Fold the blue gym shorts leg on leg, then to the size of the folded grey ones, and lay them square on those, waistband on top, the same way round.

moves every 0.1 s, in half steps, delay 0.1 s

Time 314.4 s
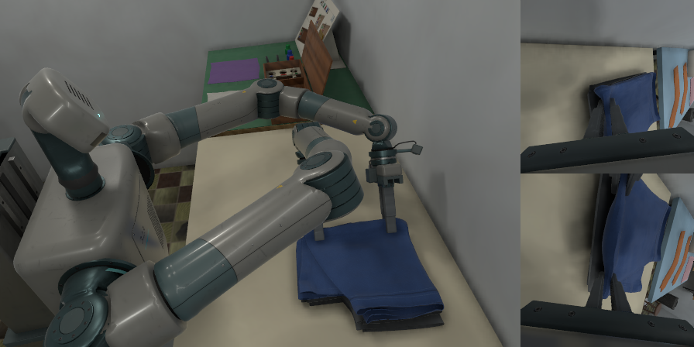C539 R517686405503580440504440420014e514603365 L563686407503580440504440420013e488627492

R497492489 L499492490
R499492490 L498490492501500498521
R498492496503500499500 L498492496503500499500
R498494503504500500500 L498492503504500500500
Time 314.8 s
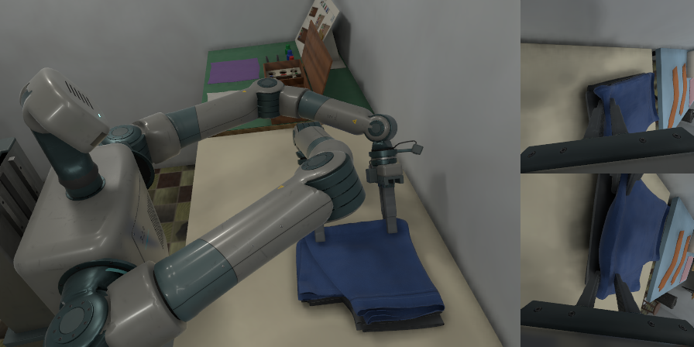C539 R517685404503580440504440420033e515602364 L563685406504580440504440420013e489627491

R498494515506500499500 L498494515506500501500
R497494524507500500500 L497492524506500501500e499486502
R496490533507500500500 L496490533507500500500e496482507
R496488537509500501500 L496486537510500499500
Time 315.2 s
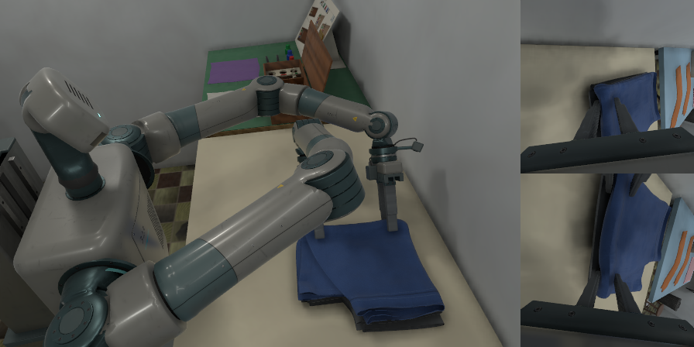C539 R517684407503582442504442418033e514602365 L563685409503582442505442418034e488625492

R496486540513500501500 L495486542514500500500
R497484543516500501503 L497484543516500501503
R495478542521500501500 L497478543518500502500
R495472542521500501508 L495470542521500501510
